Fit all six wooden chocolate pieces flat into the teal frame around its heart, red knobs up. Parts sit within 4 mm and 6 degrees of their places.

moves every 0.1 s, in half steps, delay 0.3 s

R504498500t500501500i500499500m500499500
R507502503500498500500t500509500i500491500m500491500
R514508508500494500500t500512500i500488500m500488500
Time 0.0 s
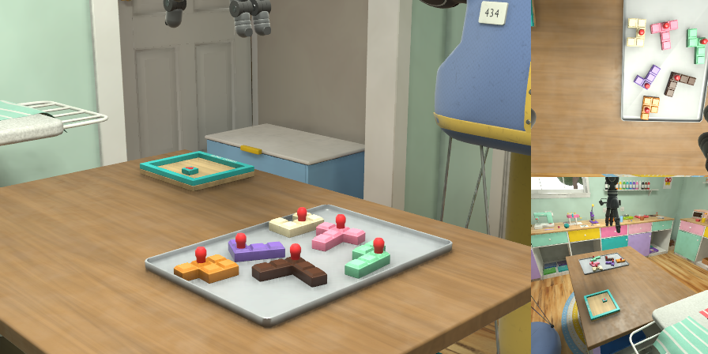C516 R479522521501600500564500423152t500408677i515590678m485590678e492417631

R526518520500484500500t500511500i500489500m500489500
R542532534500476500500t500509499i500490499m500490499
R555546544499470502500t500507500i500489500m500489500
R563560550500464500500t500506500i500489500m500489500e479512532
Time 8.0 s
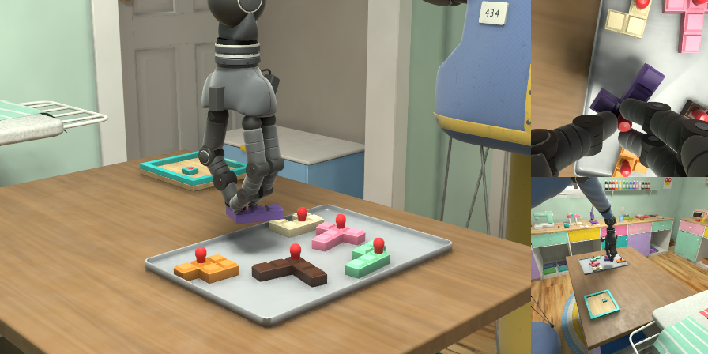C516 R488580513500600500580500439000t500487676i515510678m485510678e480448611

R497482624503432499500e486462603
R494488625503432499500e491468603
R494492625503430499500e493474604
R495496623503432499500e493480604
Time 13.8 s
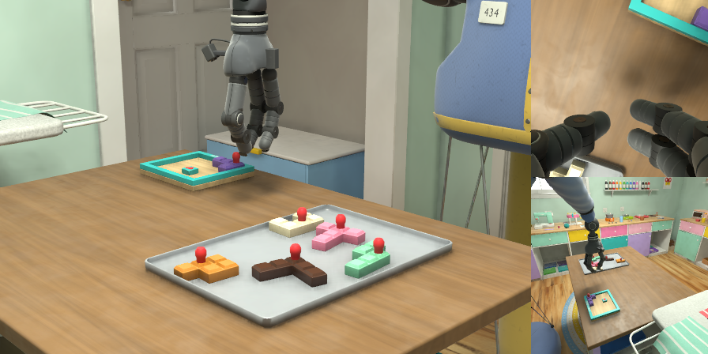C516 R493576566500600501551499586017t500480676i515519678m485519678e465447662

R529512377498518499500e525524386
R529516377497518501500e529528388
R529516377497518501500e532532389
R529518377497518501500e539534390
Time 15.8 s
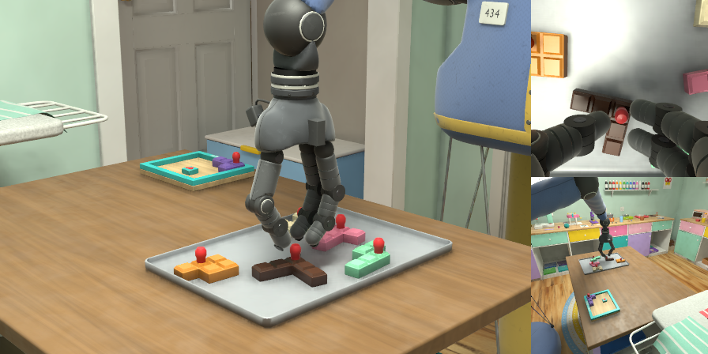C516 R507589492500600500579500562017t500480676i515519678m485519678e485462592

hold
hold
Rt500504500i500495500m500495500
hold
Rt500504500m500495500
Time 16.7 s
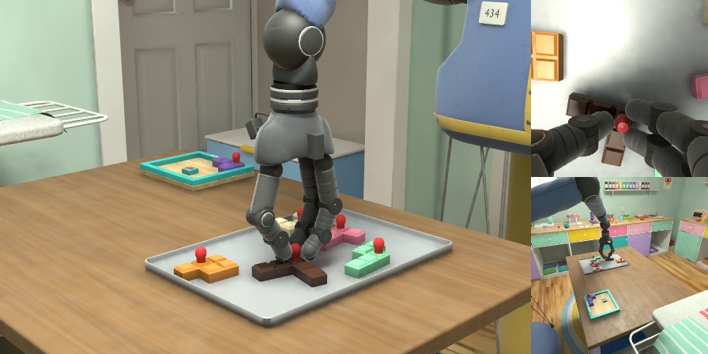C516 R506592492500600500579500562008t500484676i515514678m485514678e484464592

Rt500501499i500499499m500498499
Rt500504498i500498498m500497498
Rt500504499i500500499m500498499
R503494499t500504499i500499500
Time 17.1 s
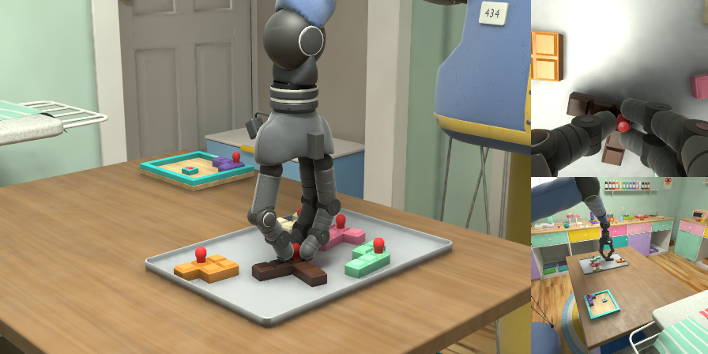C516 R506592492500600500579500562003t500485677i515510679m485511679e484464592

R503488499m500497499
R502478501m500497499
R504466502i500498499
R504458500e507476503
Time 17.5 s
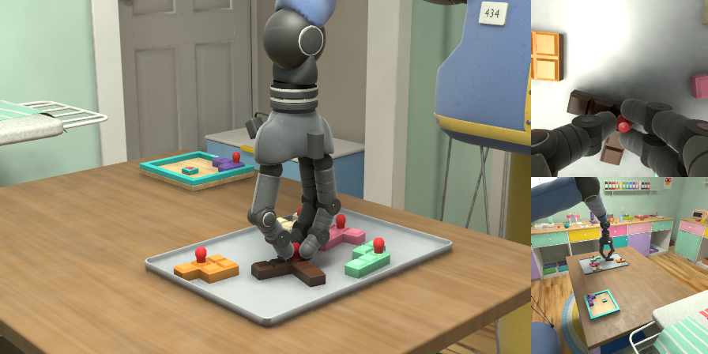C516 R506592492500600500579500562002t500487676i515511678m485511678e484464592

R503454499
R503464499
R503482499
hold
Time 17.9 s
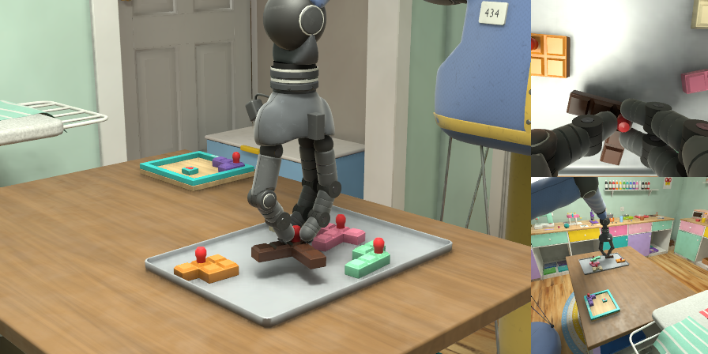C516 R506585492500600499579500562002t500487676i515510678m485511678e485460593

hold
hold
R499496513500508500500
R493494525500520500500
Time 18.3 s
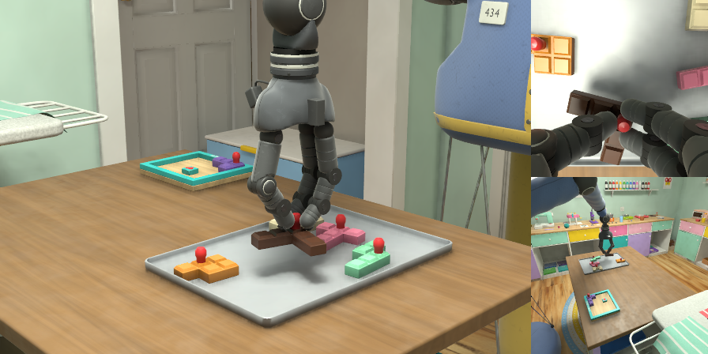C516 R506582492500600500579500562002t500487676i515510678m485511678e486458594

R483492547500538500500
R475492570500554500500i500498499
R468488586500568500500e447512579
R465484598500576500500e446510590
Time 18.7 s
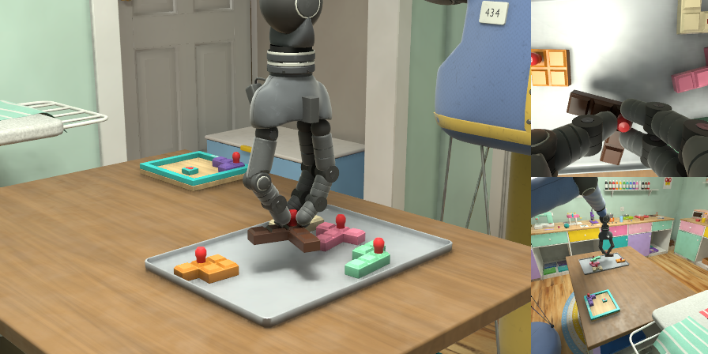C516 R505581496500600500585500553002t500487676i515510678m485511678e484458596

R463482602500580500500e461484592
R463482602500582500500e469476593
R463482602502582501500e466490594
R463488602503582499500e465502596
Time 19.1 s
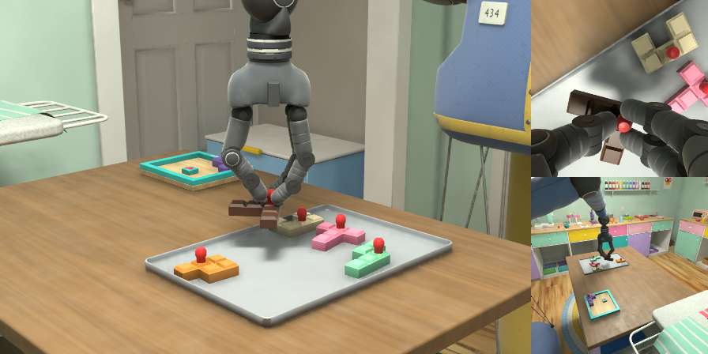C516 R498579515499600499600501505001t500487676i515510678m485511678e473460614

R461490601501582498500e479482596
R463492602502582501500e481488597
R463492602502582501500e478504598
R463496602503580499500e476518601
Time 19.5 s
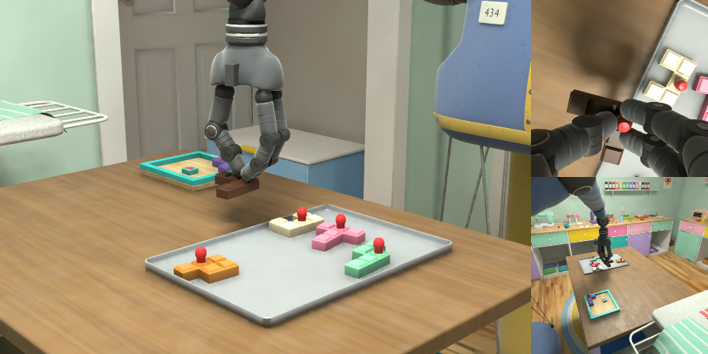C516 R489576537499600499584500446001t500487676i515510678m485511678e466456635

R463496602503580499500e480518603
R463498602502582501500e495494599
R461498601502582501500e501490599
R464496600502580501500e498508602
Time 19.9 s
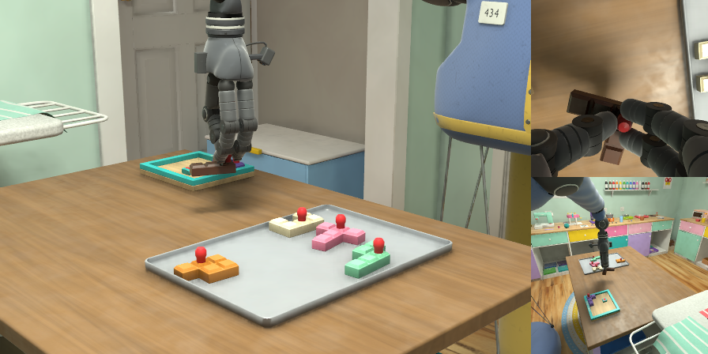C516 R481575559499600500539501408001t500487676i515510678m485511678e462455657

R464498600502578501500e495526603
R466500590502574501500e497528595
R473510574503560499500e498530573
R481520551503542499500e497528549
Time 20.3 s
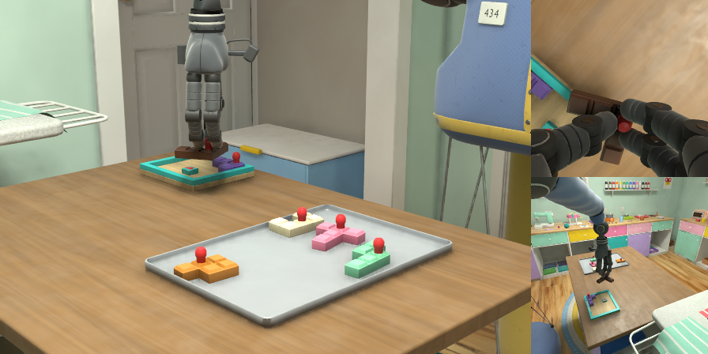C516 R473575581499600501479501402001t500487676i515510678m485511678e462455680

R492532527502522501500e495526522
R500536511502508501500
R501528503502502501500
R503518499
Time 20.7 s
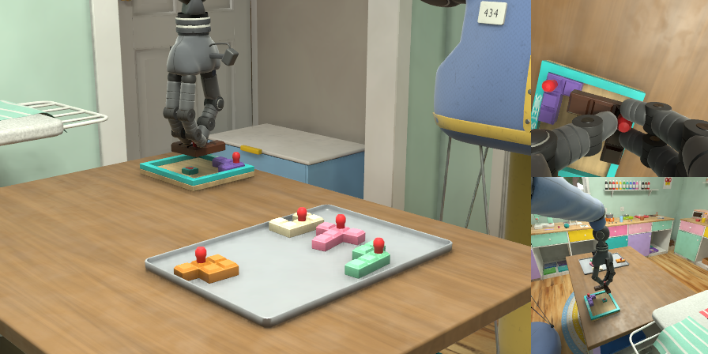C516 R467579595501600502443502418001t500487676i515510678m485511678e462461696

R503506499
hold
hold
hold
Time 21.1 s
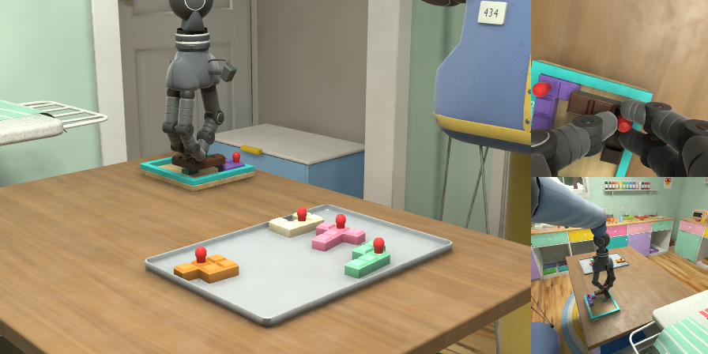C516 R467585596501600503442503419001t500487676i515510678m485511678e460464696

R502498495
R500498489
R501500492
R501500498
R502502501
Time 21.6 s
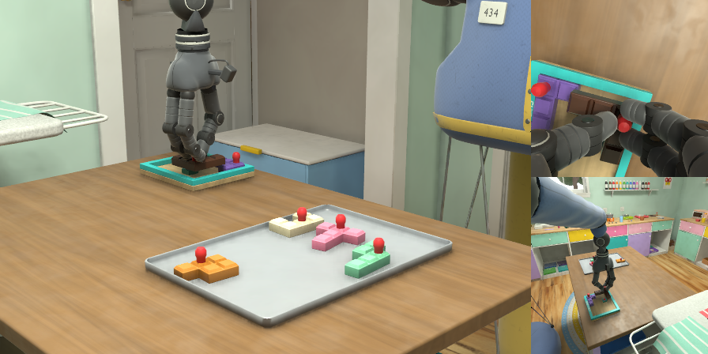C516 R467585596501600503442503419001t500487676i515510678m485511678e460465696

R502502501
R503504499
R503506499
R503508499
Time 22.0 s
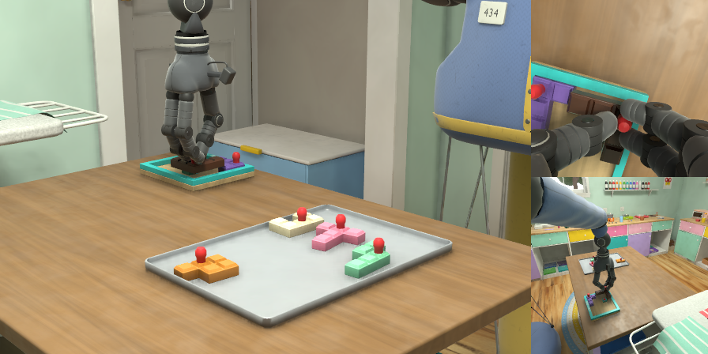C516 R467586595501600503442503419001t500487676i515510678m485511678e460465695

R504506502
R504502502
hold
hold
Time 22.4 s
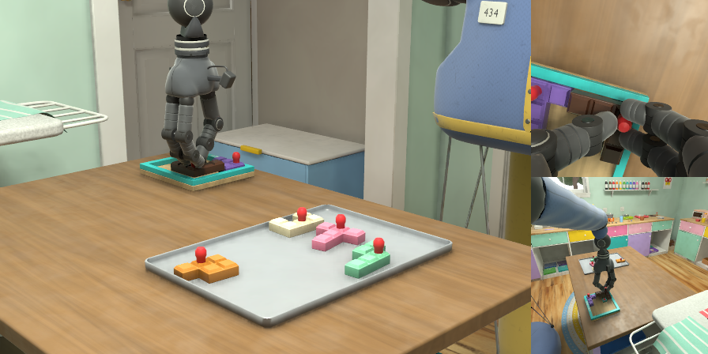C516 R467588595501600503442503419001t500487676i515510678m485511678e459466694

hold
R503500499
R503504499
R503506499
R503504499
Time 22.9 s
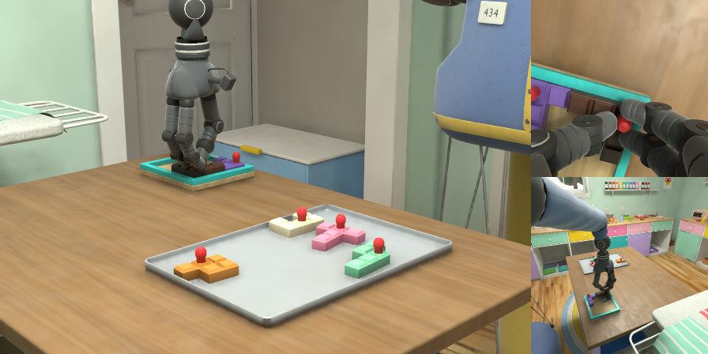C516 R467588595501600503442503419001t500487676i515510678m485511678e459466694

hold
hold
hold
Rt500501499i500501500m500500499
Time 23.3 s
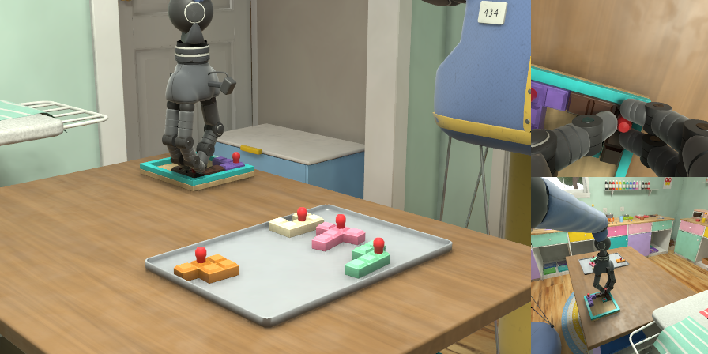C516 R467590595501600503442503419001t500487676i515510677m485511678e459467694

Rt500497500i500505501m500504500
Rt500494500i500508500m500507500
Rt500494500i500508500m500507500
R502498501
Rt500498500
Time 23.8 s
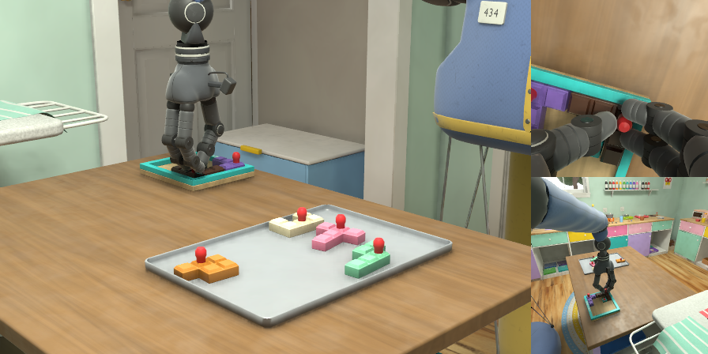C516 R467590595501600503442503419005t500485676i515512678m485513678e459467694

Ri500501500
R503496499
R503488499
R503478499e504488506
R503460493e506480505
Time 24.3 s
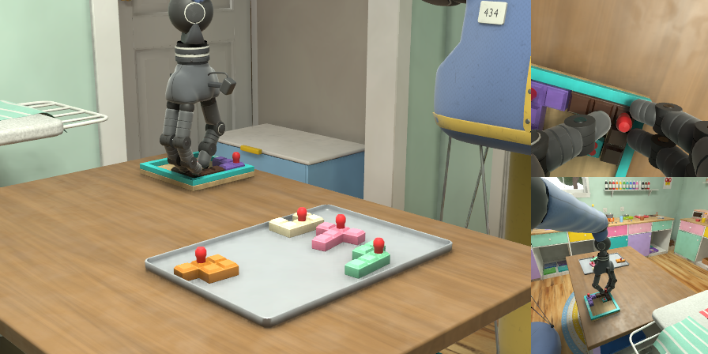C516 R467590595501600503442503419016t500480676i515519678m485519678e459468694

R506446483e507476494
R507444459500498500500e506470472
R510450434500496500500
R513468407500494500500
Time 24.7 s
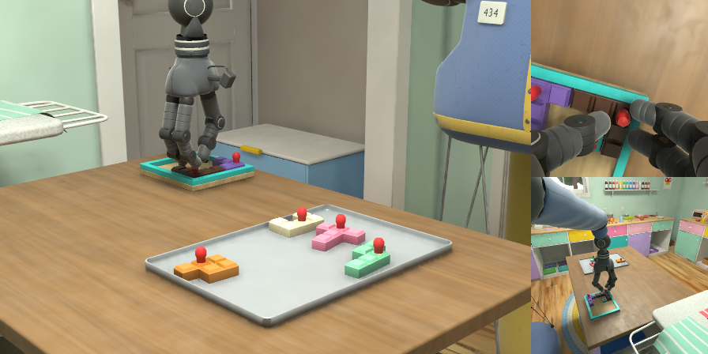C516 R467586594500600502442502419016t500480676i515519678m485519678e460465694

R516482387500492500500
R518492378499492502500e503488381
R518496377497492501500e508492381
R520498377497492501500e511498384
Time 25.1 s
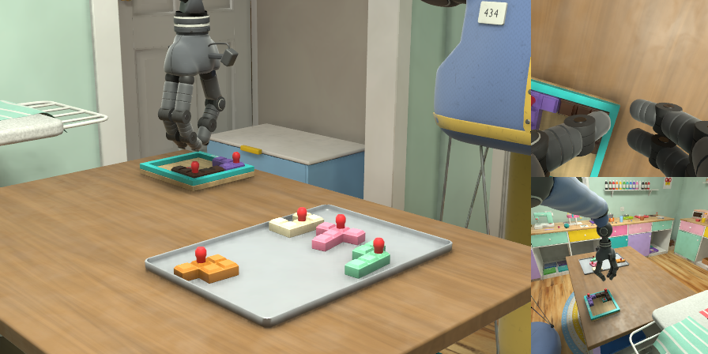C516 R468576581500600502444502417016t500480676i515519678m485519678e461458683

R518498377497492501500e514504386
R518502377497492501500e519508386
R518506377497492501500e522512387
R518510377497492501500e527516387
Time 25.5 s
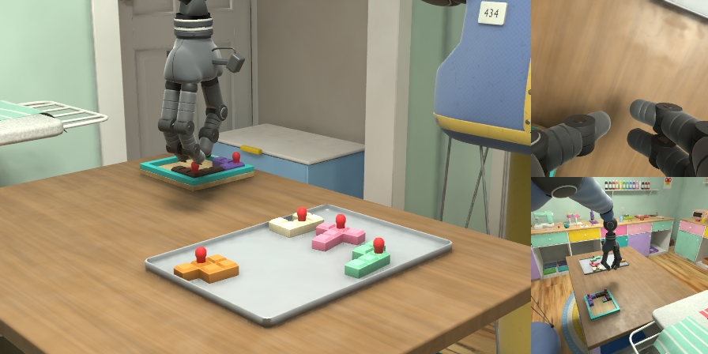C516 R471576555500600502449502414016t500480676i515519678m485519678e462456656

R516514376497492501500e531520387
R516518376497492501500e536526387
R518520378497494503500e539530388
R516518391497494503500e541530400
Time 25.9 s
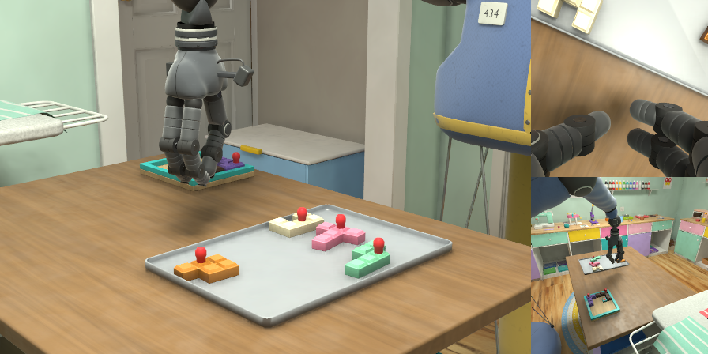C516 R474578528501600502454502411016t500480676i515519678m485519678e467457630

R512512405497494503500e539526414
R510508434497496501500e529522441
R505502460497498501500
R503500484
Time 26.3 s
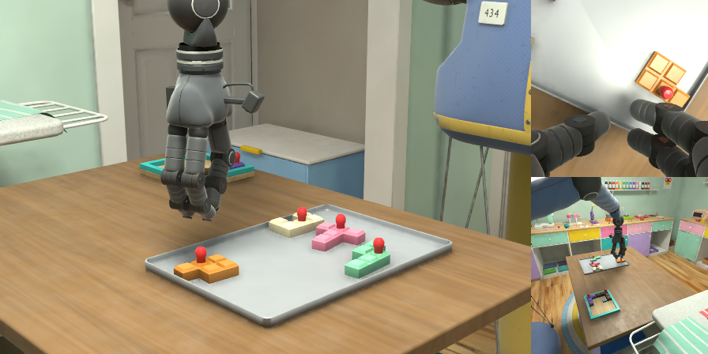C516 R477582502500600502459502409016t500480676i515519678m485519678e476462606

hold
hold
hold
R495506496
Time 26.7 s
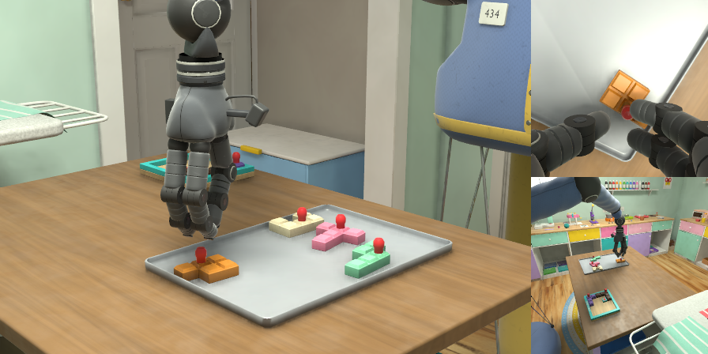C516 R478584492500600501460501408016t500480676i515519678m485519678e480464597

R493516492
R494524493
R497528497
R498526499
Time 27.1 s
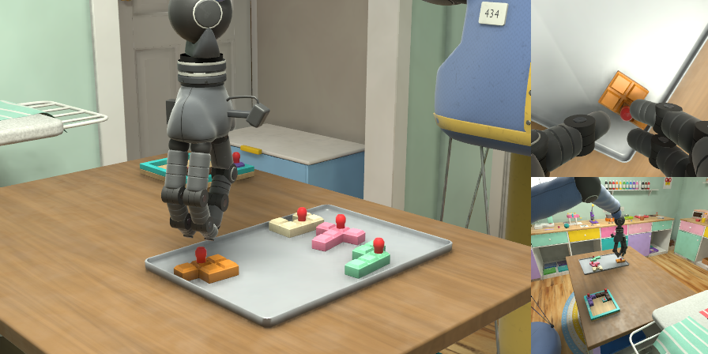C516 R478584492500600500461500408016t500480676i515519678m485519678e480465597

R502522501
R504512502
hold
hold
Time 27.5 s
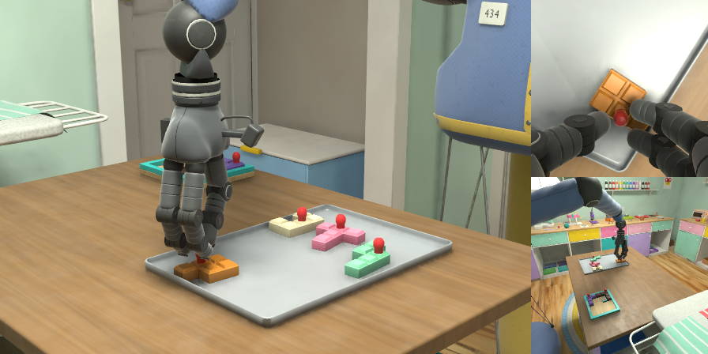C516 R476590491500600500461500408016t500480676i515519678m485519678e480469595

Rt500503500i500497500m500496500
Rt500504500i500496500m500495500
hold
Rt500504500i500496500m500495500
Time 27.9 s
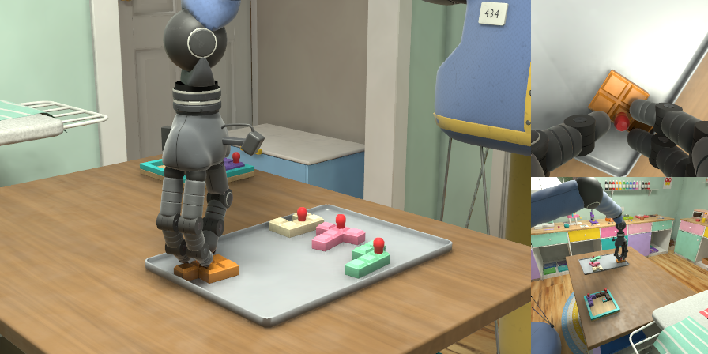C516 R476592491500600500460500408016t500480676i515519678m485519678e479470595

Rt500504500i500496500m500495500
Rt500504500i500496500m500495500
Rt500504500i500496500m500495500
Rt500501500i500499500m500499500
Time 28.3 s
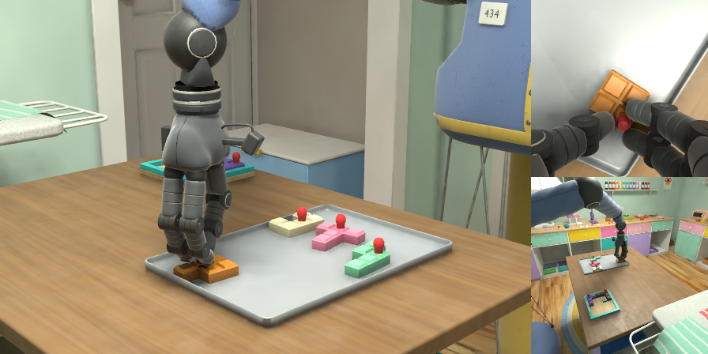C516 R476592491500600500460500408007t500485676i515515678m485513678e479470595

Rt500503499i500498499m500499499
hold
Rt500505499i500496499m500497499
R503492499m500496499
R503482499t500504499
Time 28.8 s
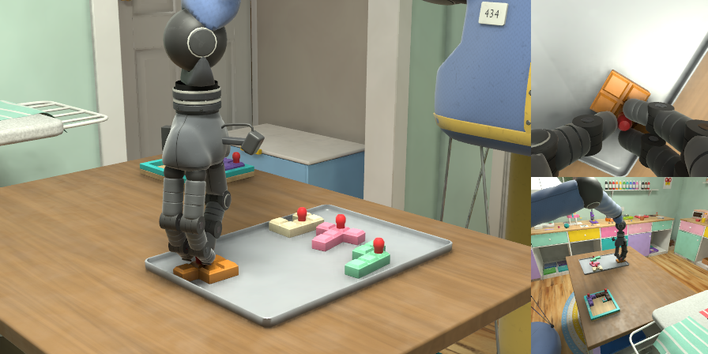C516 R476592491500600500460500408003t500486677i515513678m485510678e479470595

R502470501e507482499
R502462501t500503498
R504456500
R503458499
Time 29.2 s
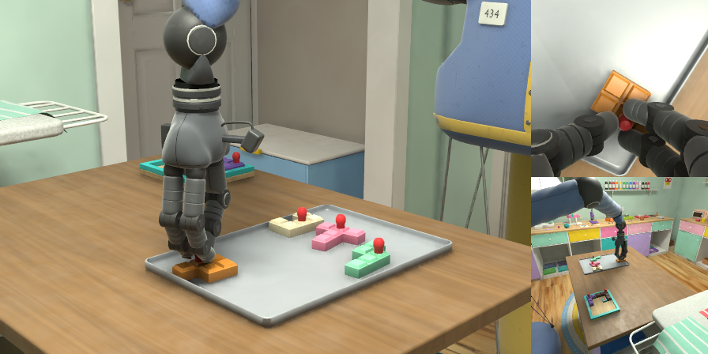C516 R476591491500600500460500408001t500488677i515512678m485509678e480469595

R502474501
R502490501
hold
hold
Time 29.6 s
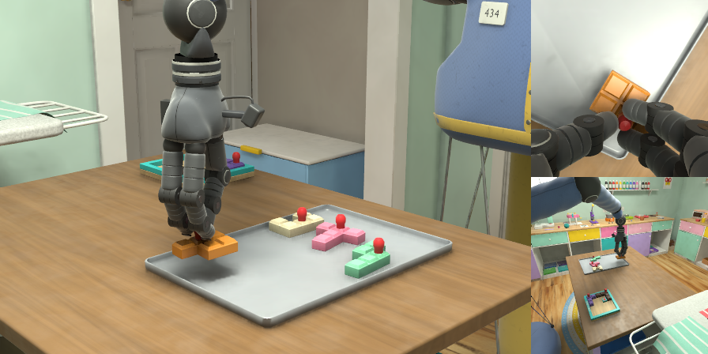C516 R476583491500600500461500408001t500487676i515512678m485509678e481464597

R502496514500494500500
R501494531500488500500
R497492560500478500500
R493490584500470500500e464478574
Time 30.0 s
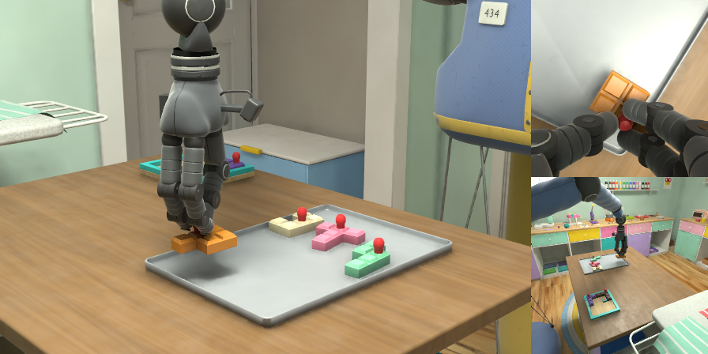C516 R476582491500600500460500408001t500487676i515512678m485509678e481463597

R490486610498462499500e460466598
R491484623498456499500
R491482627501454498500
R489482627501454498500e470476611
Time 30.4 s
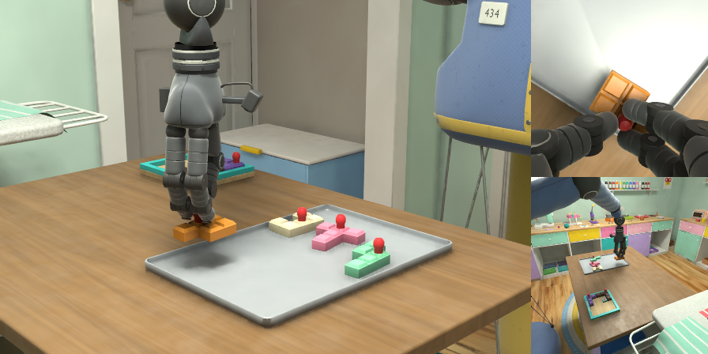C516 R475581503500600500475500403001t500487676i515512678m485509678e476460608

R489484627501454498500e477474615
R490486629501454498500e480478616
R490490629503452499500e483484615
R488490628503452499500e488488615
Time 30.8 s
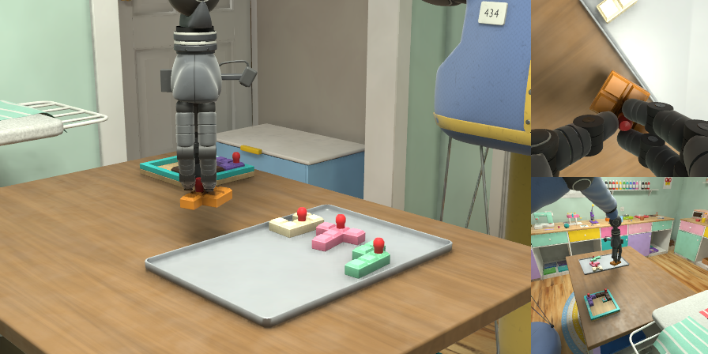C516 R473578529500600498508498400001t500487676i515512678m485509678e468452634

R488494628503454497500e491494617
R488496628502454496500e497498619
R489498627501454498500e501502619
R488496628503454499500e506506619
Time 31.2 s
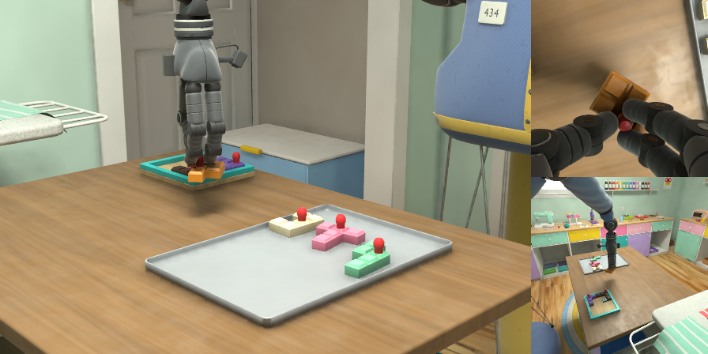C516 R471576557501600498542498409001t500487676i515512678m485509678e465447660

R488496628503454499500e508512618
R489498627503454499500e513516618
R491498623503456499500e516520615
R490500614503458499500
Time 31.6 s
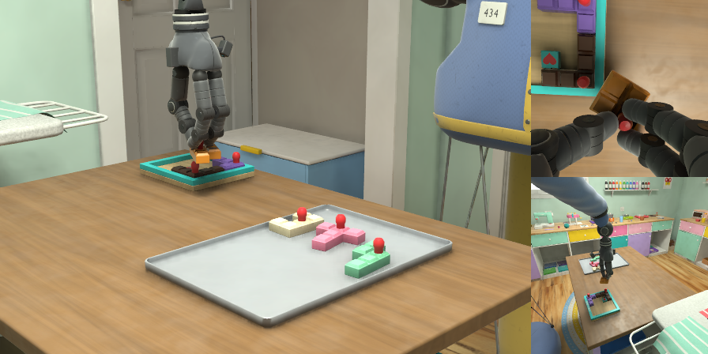C516 R468576585503600498570497429001t500487676i515512678m485509678e466447687

R492510591503466499500e506552588
R495522566504476500500e496560562
R497532536504486500500
R499534513e488538508
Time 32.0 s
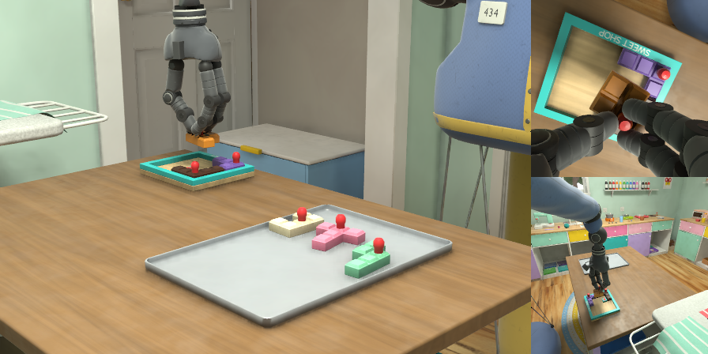C516 R466576611504600499589496455000t500487676i515512678m485509678e470451714

R502528501e486540502
R504518502e489534504
Re496518505
hold
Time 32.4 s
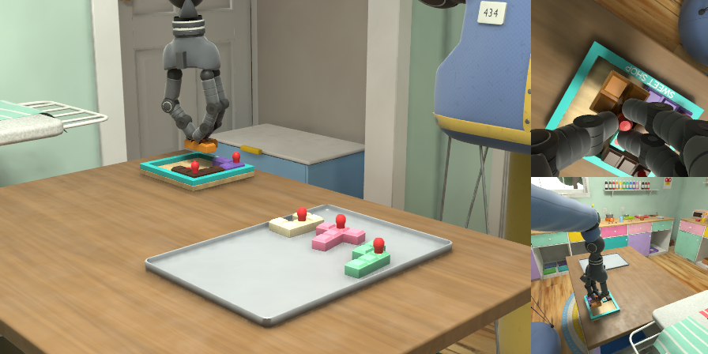C516 R465582620505600501594496466000t500487676i515512678m485509678e469461722

R503496499
hold
hold
R505498498
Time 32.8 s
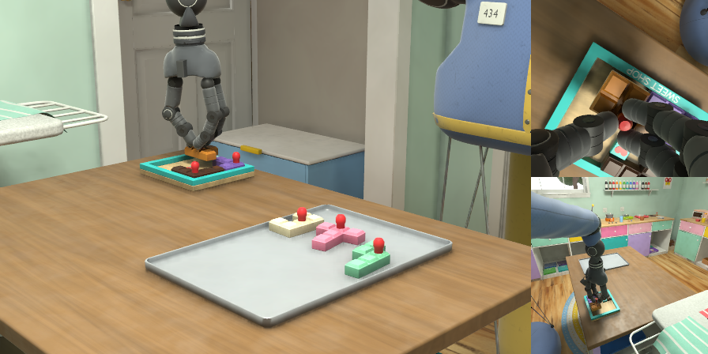C516 R465585621505600501594496466000t500487676i515512678m485509678e468465722

R506500496
R505502498
R503502499
R503504499
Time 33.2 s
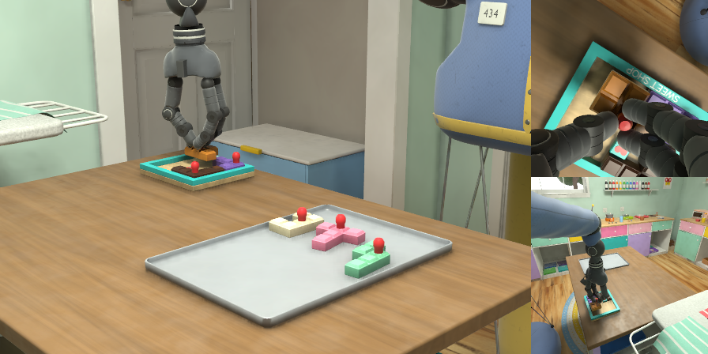C516 R465585620505600501594496466000t500487676i515512678m485509678e468465722

R503506499
R504506500
R504506500
R506508501
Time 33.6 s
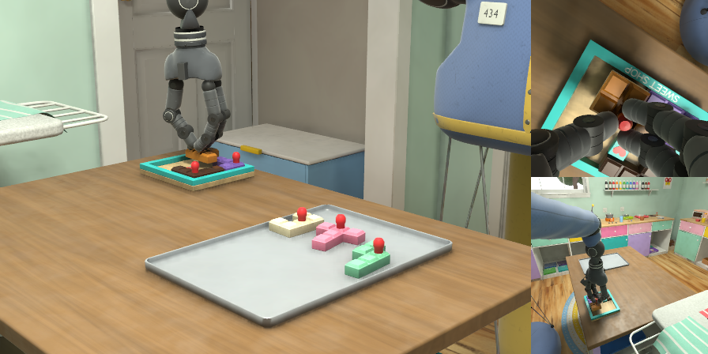C516 R466586620505600501594496466000t500487676i515512678m485509678e467466721

R504508500
R504504500
R503502499
hold
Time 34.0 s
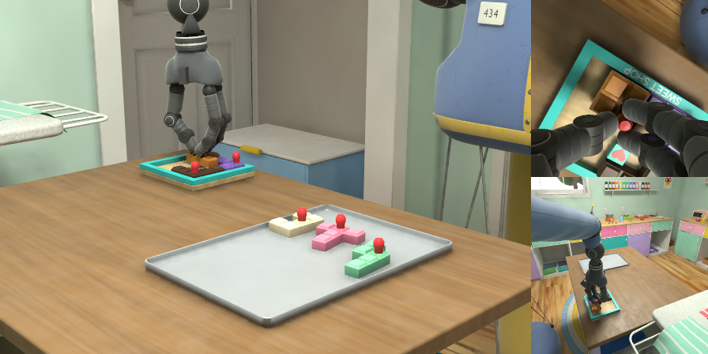C516 R466589620505600501594496466000t500487676i515512678m485509678e467467721

R502498501
hold
hold
Rm500498499
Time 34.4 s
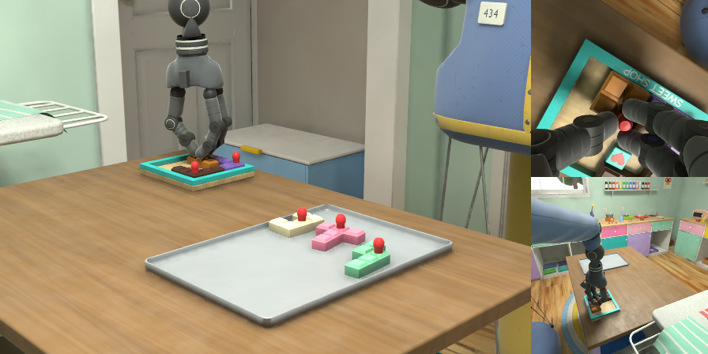C516 R466590620505600501594496466000t500488676i515512678m485509678e467467721

Rt500501499i500499499m500501499
Rt500496500i500503500m500506500
Rt500493500i500506499m500509500
Rt500493501i500506500m500509501
Ri500505500m500507500
Rm500503500
Rt500498500i500501500
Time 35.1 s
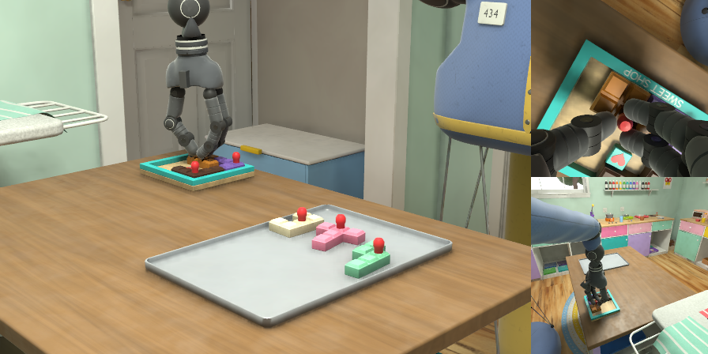C516 R466590620505600501594496466007t500485676i515514678m485513678e467467721

R503496499
R503488499
R503478499
R507462494
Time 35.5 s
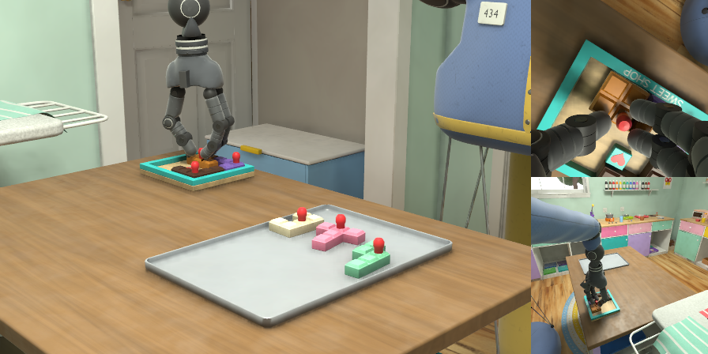C516 R466590620505600501594496466016t500480677i515519678m485519678e467467721

R510448487500502500500t500501500e507476499
R522444466500506500500e503466475
R534450443499508502500e496464450
R549466421500510500500e489466423
